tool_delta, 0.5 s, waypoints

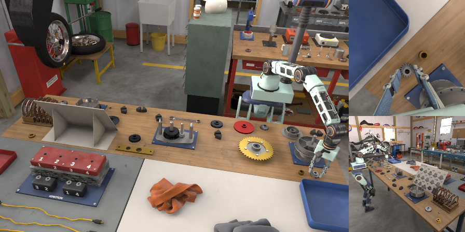R 792 1076 1034, -1 100 1, -77 -1 63, 42. Base. Camera 1111, 2 58 82, 100 -3 0

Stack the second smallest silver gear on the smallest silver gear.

R500500500500500500460 B500500500
